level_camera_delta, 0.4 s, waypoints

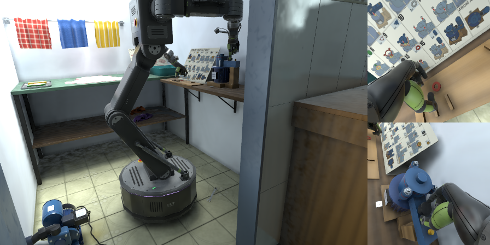R 313 70 1555, 1 100 0, 23 0 97, 18, tips 16 22 124, 16 68 125, 6 43 73, -10 40 65, -21 40 59. L -26 235 1906, -1 100 0, -86 0 -51, 23, tips 16 -21 106, 17 -73 107, 6 -44 74, -10 -41 66, -21 -39 60. Base. Camera 1027, -1 32 95, 100 3 0

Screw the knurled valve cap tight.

R499499499500567500484t500512498i501490498m500500496r500500496l501500496 L500500500t500500500i500500500m500500500r500500500l500500500
